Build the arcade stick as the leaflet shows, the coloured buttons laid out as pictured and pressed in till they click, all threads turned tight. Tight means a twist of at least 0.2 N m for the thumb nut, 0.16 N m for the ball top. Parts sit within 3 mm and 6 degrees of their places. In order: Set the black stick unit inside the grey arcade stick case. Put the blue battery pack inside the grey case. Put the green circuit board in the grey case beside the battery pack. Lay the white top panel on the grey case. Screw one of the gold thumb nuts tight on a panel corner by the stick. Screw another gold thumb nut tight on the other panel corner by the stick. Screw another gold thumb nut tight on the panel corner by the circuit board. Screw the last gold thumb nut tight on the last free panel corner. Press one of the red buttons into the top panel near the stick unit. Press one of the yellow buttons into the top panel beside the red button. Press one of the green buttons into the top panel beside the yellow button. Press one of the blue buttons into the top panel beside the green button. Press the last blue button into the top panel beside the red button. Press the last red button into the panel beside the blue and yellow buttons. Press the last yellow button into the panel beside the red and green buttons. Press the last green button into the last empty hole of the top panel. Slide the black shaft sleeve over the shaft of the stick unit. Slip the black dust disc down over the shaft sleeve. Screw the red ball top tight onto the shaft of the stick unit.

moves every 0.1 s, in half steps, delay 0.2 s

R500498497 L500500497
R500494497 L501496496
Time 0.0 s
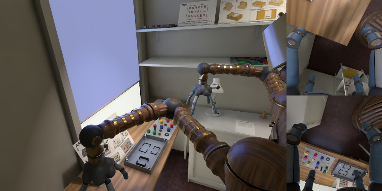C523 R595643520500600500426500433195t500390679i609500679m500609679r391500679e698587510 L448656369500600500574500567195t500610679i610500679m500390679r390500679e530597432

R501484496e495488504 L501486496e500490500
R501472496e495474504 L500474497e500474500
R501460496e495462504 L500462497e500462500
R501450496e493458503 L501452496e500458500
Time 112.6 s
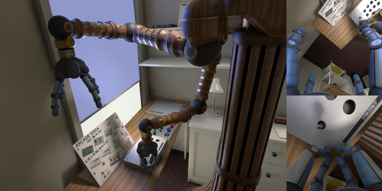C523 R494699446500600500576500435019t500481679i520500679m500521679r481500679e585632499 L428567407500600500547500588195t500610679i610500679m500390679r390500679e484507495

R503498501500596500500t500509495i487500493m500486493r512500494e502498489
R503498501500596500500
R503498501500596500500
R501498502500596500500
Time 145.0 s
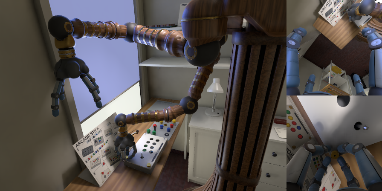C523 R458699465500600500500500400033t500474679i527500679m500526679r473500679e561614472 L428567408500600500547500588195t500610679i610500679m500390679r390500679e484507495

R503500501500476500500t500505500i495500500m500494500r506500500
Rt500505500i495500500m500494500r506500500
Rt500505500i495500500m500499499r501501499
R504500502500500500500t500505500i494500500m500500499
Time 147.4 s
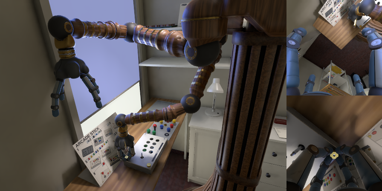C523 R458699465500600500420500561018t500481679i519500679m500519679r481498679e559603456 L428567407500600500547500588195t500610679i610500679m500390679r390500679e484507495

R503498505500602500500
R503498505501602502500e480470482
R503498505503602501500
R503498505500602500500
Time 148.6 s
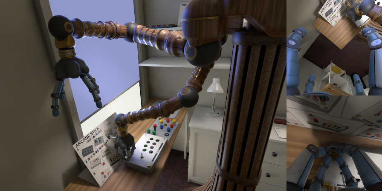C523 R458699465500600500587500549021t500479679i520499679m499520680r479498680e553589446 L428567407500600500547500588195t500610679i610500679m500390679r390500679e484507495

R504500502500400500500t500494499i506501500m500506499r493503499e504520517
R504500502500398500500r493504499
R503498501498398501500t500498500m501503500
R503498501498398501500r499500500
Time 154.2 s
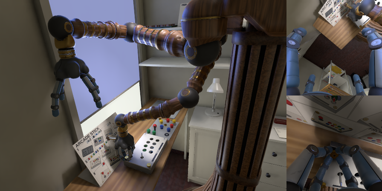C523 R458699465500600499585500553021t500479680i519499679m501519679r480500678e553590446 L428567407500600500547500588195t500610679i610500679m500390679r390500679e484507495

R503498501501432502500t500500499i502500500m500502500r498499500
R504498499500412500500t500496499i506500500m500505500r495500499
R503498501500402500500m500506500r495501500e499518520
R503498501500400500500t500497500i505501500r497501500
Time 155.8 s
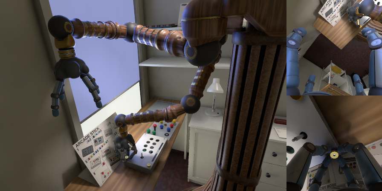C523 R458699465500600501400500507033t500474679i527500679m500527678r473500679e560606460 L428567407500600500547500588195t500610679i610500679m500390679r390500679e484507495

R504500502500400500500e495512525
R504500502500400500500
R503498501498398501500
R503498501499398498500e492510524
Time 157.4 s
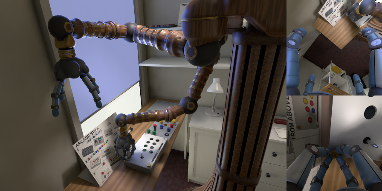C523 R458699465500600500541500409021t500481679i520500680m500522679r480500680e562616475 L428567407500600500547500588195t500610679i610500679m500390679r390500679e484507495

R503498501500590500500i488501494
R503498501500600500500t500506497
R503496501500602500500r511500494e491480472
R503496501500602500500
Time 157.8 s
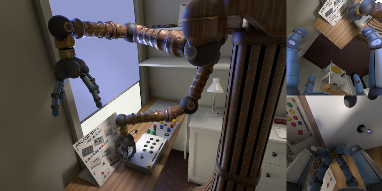C523 R458700465500600500493500400019t500482678i519500678m500520678r481500678e562614472 L428567407500600500547500588195t500610679i610500679m500390679r390500679e484507495

R503498501500602500500
R501498502500602500500e488476472
R501496502502600499500
R501496502502600499500
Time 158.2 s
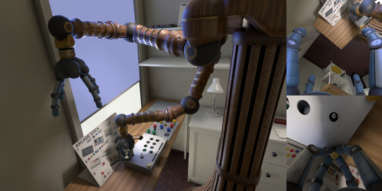C523 R458700465500600500425500434019t500482678i519499678m500520678r481499678e561611466 L428567407500600500547500588195t500610679i610500679m500390679r390500679e484507495

R501498502501602502500
R501496502501602502500e489474473
R501496502500602500500
R501498502500602500500
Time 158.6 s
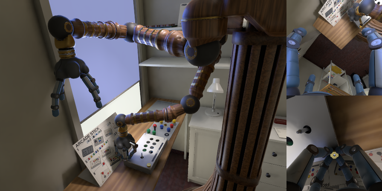C523 R458700465500600500400500505019t500481678i519499678m500520678r481499678e560607461 L428567407500600500547500588195t500610679i610500679m500390679r390500679e484507495

R502496503503602501500e485474479
R502496503503602501500
R502498503502602499500t500507496i488507493m500491495
R501498504500602500500i488512494m501490495e482472484
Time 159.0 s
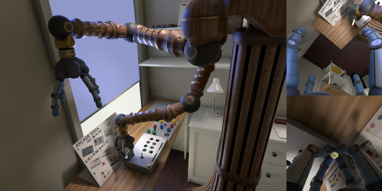C523 R458699464500600500432501574019t500481678i520495679m500520678r480499678e558601455 L428567407500600500547500588195t500610679i610500679m500390679r390500679e484507495

R501496504501602502500i490511495m500489495r511499495
R503496505503602501500
R503496505502602499500
R503498505500600500500t500506497i489505494m502489494e478472489
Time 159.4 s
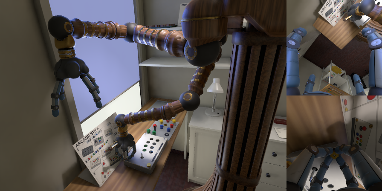C523 R458700464500600499503501600019t500482678i518498678m499520678r480499678e556596450 L428567407500600500547500588195t500610679i610500679m500390679r390500679e484507495

R503498505501596502500i490504495m502491495r510500495
R505498504503584501500t500503499i496502498m501496498r505500498
R505498504502566499500t500499500i500499500m500501500r500499500
R502498503500524500500i501500500r499500500
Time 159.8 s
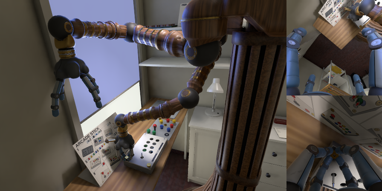C523 R458700464500600499571501570019t500482678i518499678m499520678r481499679e554590447 L428567407500600500547500588195t500610679i610500679m500390679r390500679e484507495

R502498503500476500500t500499499i502501500m500502500r498500500
R504498502500438500500t500498500i502501500m500502500r498500500
R504498502500414500500t500496500i504500500m500504500r497501500e503516515
R506498501500404500500t500495500i505500500r495501499
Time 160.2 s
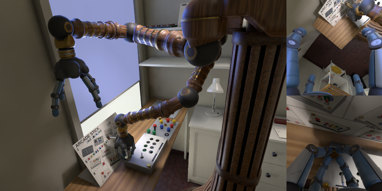C523 R458699465500600500583500555022t500480678i520498679m499522678r478498679e553589446 L428567408500600500547500588195t500610679i610500679m500390679r390500679e484507495

R503498501500400500500t500495500i505501500m501503500
R503500501498398501500r497501500e502522521
R503500501498398501500t500499501
R503498501500400500500
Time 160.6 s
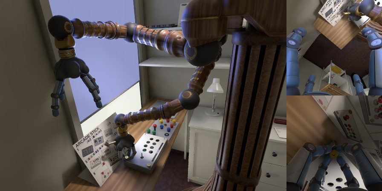C523 R458699465501600501528499596031t500474678i525499678m499525678r474499678e556594449 L428567408500600500547500588195t500610679i610500679m500390679r390500679e484507495

R503498501500400500500
R504498502498400501500e501522523
R502500503498398501500
R503498501499398498500
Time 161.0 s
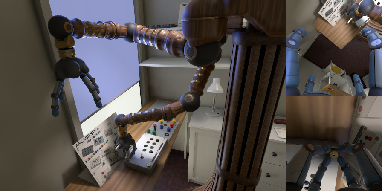C523 R458699465500600501453499588033t500473679i526500679m500526678r473500679e558600453 L428567407500600500547500588195t500610679i610500679m500390679r390500679e484507495

R503500501499400498500e495516525
R503500501498400501500
R503498501498398501500
R504498502500398500500e496514527
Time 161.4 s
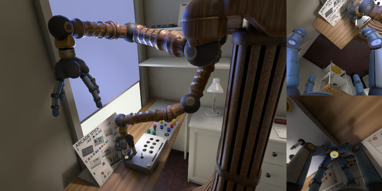C523 R458699465501600500405500530033t500474679i526500679m500526678r473500679e560605458 L428567408500600500547500588195t500610679i610500679m500390679r390500679e484507495

R504498502500400500500
R503500501500400500500
R503500501500398500500e494514526
R503498501498398501500
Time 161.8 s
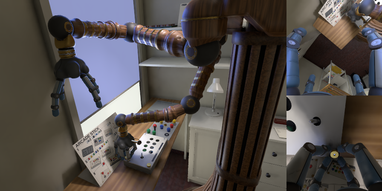C523 R458699465500600501411500454033t500474679i526500679m500526678r473500679e561609464 L428567407500600500547500588195t500610679i610500679m500390679r390500679e484507495

R501498502498400501500t500499500
R502500503500400500500e491508526
R503498501499398498500t500501499
R503498501498410501500t500505500i496500500m500496500r505500500
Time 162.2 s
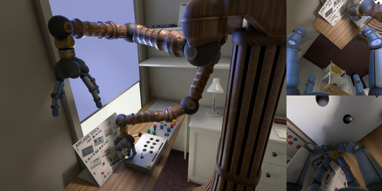C523 R458699465500600501468501405033t500474679i526500679m500526678r473500679e562613470 L428567407500600500547500588195t500610679i610500679m500390679r390500679e484507495

R503498501498432501500
R504498502500458500500t500504500i495500500m500496500r505500500
R503498501500482500500t500505500i495500500m500496500r505500500
R503498501t500505500i495500500m500496500r505500500
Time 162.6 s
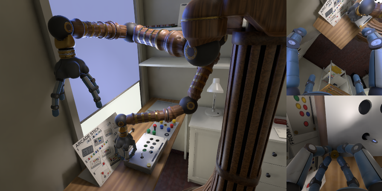C523 R458699465500600500534500406027t500477679i524500679m500524679r476500679e561615475 L428567408500600500547500588195t500610679i610500679m500390679r390500679e484507495

Rt500505500i495500500m500500501r505500500e494494492
Rt500501499i497500499m500497499r503500499
Rt500504497i493500496m500492496r507500496
Rt500507495i489500493m500487493r511500493
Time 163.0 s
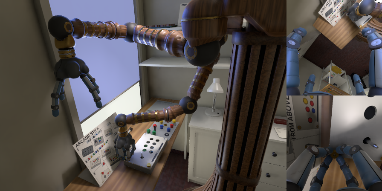C523 R458699465500600500541500409021t500481680i520500680m500522680r480500680e561616475 L428567407500600500547500588195t500610679i610500679m500390679r390500679e484507495

R503500501500516500500t500508495i488500493r512500493
R503498501500538500500t500507496i489500494
R503498501500564500500
R503498501500586500500m499489494
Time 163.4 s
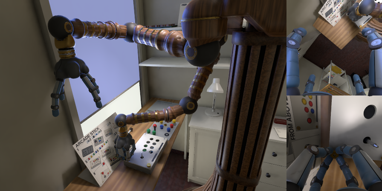C523 R458700465500600500537500407019t500482678i519500678m500520678r481500678e561615474 L428567407500600500547500588195t500610679i610500679m500390679r390500679e484507495

R503498501500598500500e494482473
R503496501500602500500
R503496501501602502500
R503498501501600502500e489478473
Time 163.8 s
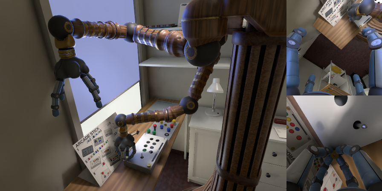C523 R458700465500600500478500403019t500482678i519500678m500520678r481500678e561613470 L428567408500600500547500588195t500610679i610500679m500390679r390500679e484507495

R501496502500602500500
R501496502500602500500
R501496502500602500500e488478475
R501496502500602500500
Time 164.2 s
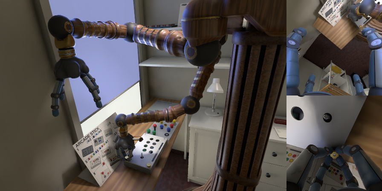C523 R458700465500600500416500446019t500482678i519499678m500520678r481500678e561610465 L428566407500600500547500588195t500610679i610500679m500390679r390500679e484507495

R501496502502600499500
R501496502503600501500e484472477
R501496502501602502500
R502496503501602502500i489502494
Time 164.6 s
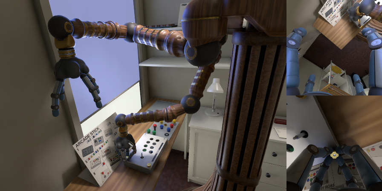C523 R458700465501600500402501520019t500481678i519499678m500520678r481500678e560606459 L428567407500600500547500588195t500610679i610500679m500390679r390500679e484507495

R502496503500602500500e481472479
R502496503500602500500
R502496503501602502500
R502496503503602501500
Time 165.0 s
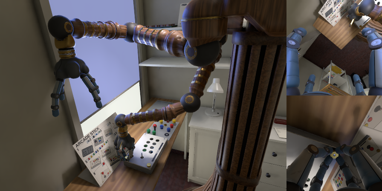C523 R458700465500600500445501583019t500481678i519499678m500520678r481499678e558600454 L428567407500600500547500588195t500610679i610500679m500390679r390500679e484507495

R502496503502602499500e478470486
R502496503500602500500
R502496503501600502500
R502496503501598502500e482474491
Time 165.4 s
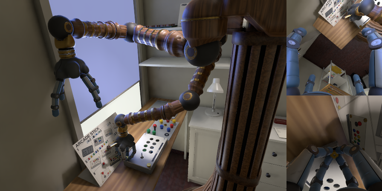C523 R458700464501600500519500598019t500481678i519500678m500520678r481499678e556595449 L428567407500600500547500588195t500610679i610500679m500390679r390500679e484507495

R502496503500588500500t500504498i495501497m500495497r506500497
R502496503500570500500t500501500i500499500m501500500r500499500
R504496502502536499500t500499500i501500500m500501500r499500500
R504498502503496501500t500498500i502500500m500501500r499500500
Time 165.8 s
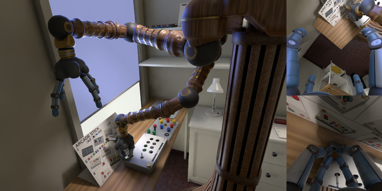C523 R458700465500600499580500560019t500481678i519500678m500520678r480500678e553589447 L428567407500600500547500588195t500610679i610500679m500390679r390500679e484507495

R502498503501456502500t500498499m500502499r499500499e506524515
R504498502500422500500t500497500i503500500m500503500r498500500e511538527
R506498501500404500500t500495500i505500500m500504500r495501499
R504500499500398500500m500504501r495501500
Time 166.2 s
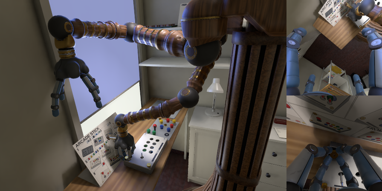C523 R458699465500600500581500559023t500479678i521500678m500522678r478499679e554591447 L428567408500600500547500588195t500610679i610500679m500390679r390500679e484507495

R502500499498400501500t500497500i504500501r497501500
R503500501497400499500
R503498501499400498500e499518523
R503498501500402500500
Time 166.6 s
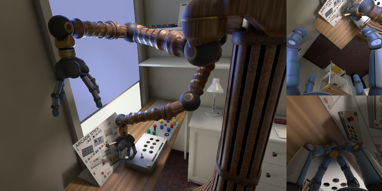C523 R458699465500600501519499598032t500474679i525500678m500526678r473500678e557598452 L428567408500600500547500588195t500610679i610500679m500390679r390500679e484507495

R503498501498402501500
R504498502500400500500e498518526
R504498502500400500500
R503500501499400498500
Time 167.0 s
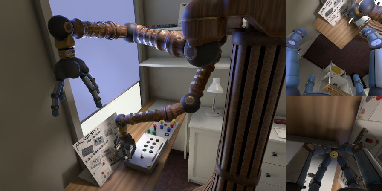C523 R458699465500600500446500584033t500473679i526500679m500526679r473500679e559603456 L428567407500600500547500588195t500610679i610500679m500390679r390500679e484507495

R503500501499398498500e495516528
R503498501497396499500
R503498501498396501500
R504498502500396500500e496514527
